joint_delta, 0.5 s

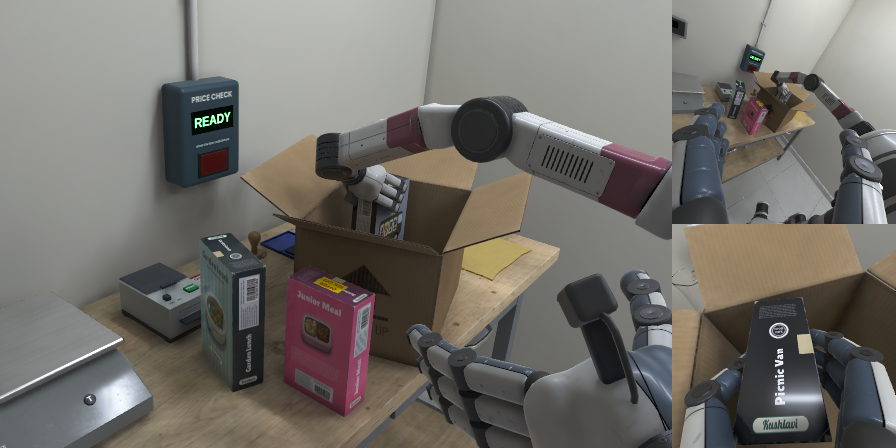R joints 111 46 -10 42 115 74 22, 361 -843 234, -56 -62 -55, -74 67 0, 56, tips 0 -40 145, 23 34 146, 0 34 146, -23 34 146. L joints 137 52 44 111 28 -46 11, 459 72 487, -1 -99 -11, -92 -3 40, 126, tips 0 76 145, 23 -74 147, 0 -74 147, -23 -74 147. Torso joints 339. Camera 651 403 708, -14 -91 -40, -99 13 7

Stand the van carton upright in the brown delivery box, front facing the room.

R470501515492503489510485t500517497i500491498m500491498r500491498 L499500500500500500500500
